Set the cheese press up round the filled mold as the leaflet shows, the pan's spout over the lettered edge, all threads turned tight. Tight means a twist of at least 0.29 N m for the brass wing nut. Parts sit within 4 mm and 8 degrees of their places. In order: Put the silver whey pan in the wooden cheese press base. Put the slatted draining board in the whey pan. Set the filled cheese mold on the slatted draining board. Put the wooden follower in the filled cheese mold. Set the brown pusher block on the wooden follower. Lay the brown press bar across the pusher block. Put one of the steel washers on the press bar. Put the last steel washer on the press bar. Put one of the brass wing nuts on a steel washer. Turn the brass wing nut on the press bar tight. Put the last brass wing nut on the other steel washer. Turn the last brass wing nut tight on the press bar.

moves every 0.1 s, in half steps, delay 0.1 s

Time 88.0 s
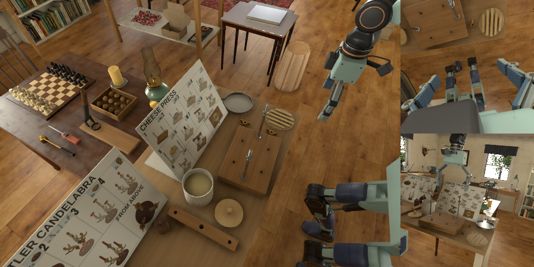C554 R596633375501600499540500592138e655534317

hold
B505499500
B517497500
B532494501
B544492501
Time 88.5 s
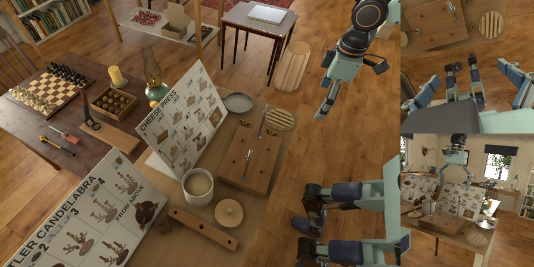C554 R590633378500600500540500592138e649534321

B551491501
B552490500
B546491500
B534494501
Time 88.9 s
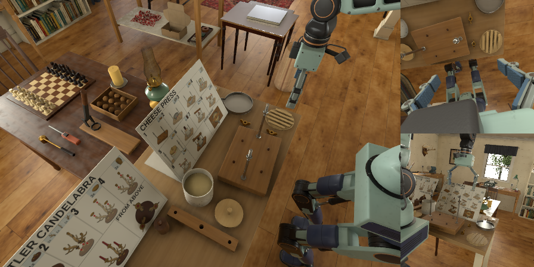C554 R571633391501600499540500592138e631534334

B517497501
hold
hold
hold
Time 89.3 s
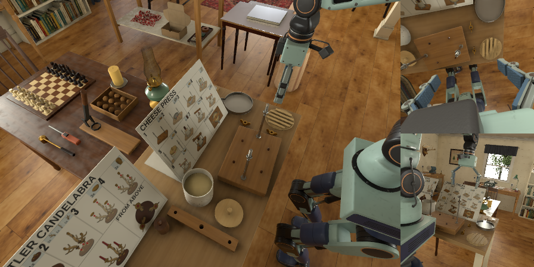C554 R568633393501600499539500592138e627534336

hold
hold
hold
R499500517500506500491
R495504538500514500475
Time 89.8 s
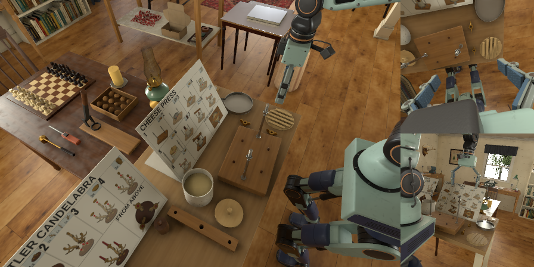C554 R568633394501600500541500591138e627534337

R492522559500520500500
R489538575500526500465
R489550582500530500500
R488556584501532502474
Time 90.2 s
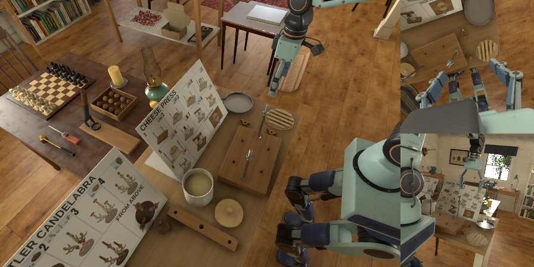C554 R566639407501600499555501583097e617537348

R490558583501532502500
R489560582503534501473
R488564580503534501500
R490568579503534501478
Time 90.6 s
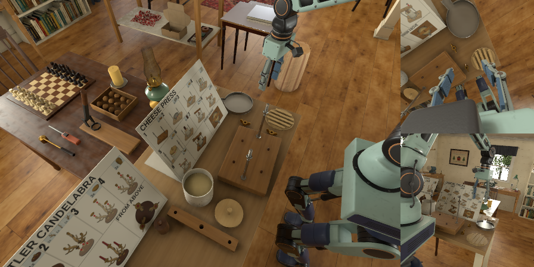C554 R563654428501600499576500565063e606544363

R491572573503534501500
R490576567504534502480
R491580562502534503500
R493584554501534502489
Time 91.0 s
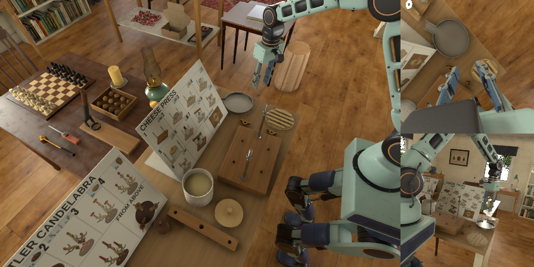C554 R562668441500600499589500545038e597556377

R494586544503534501500
R495586531503532501500
R497572518503526501500
R498554508503518501500
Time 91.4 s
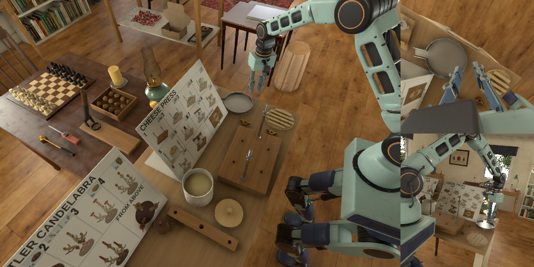C554 R561687450501600499597500522031e591567386

R497528502
R500508500501502502500
hold
hold
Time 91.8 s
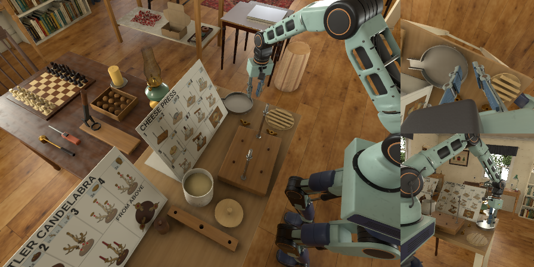C554 R561692450500600500599500516031e590569387

R496516498
R496530498
R497536499
R498534501
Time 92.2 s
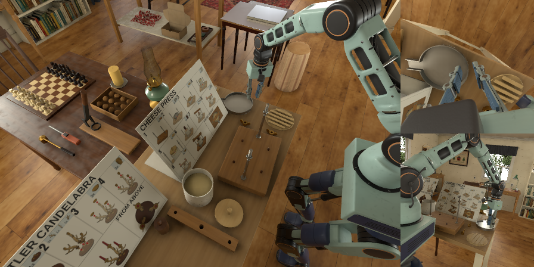C554 R560696450500600500599500517031e589572388

R500534500
R500528500
R500516500
hold
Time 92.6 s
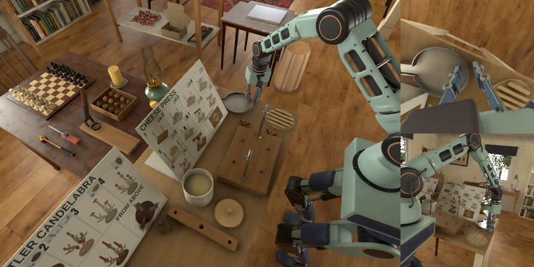C554 R560703450500600500599500517031e587575390

hold
R500500500500500500469
hold
hold
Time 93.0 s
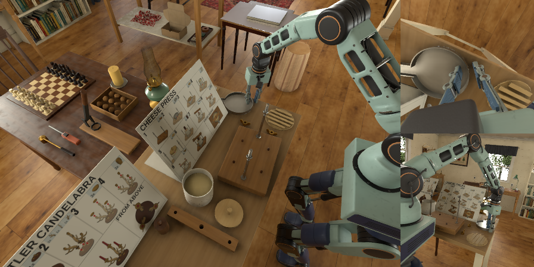C554 R560703450500600500599500517023e587575390

hold
hold
hold
hold
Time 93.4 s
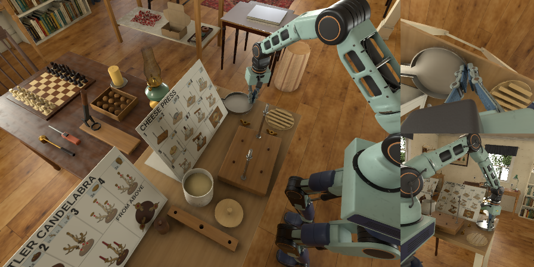C554 R560703450500600500599500516005e587575390

hold
R500476500
R500450500
R498424501
R500408500
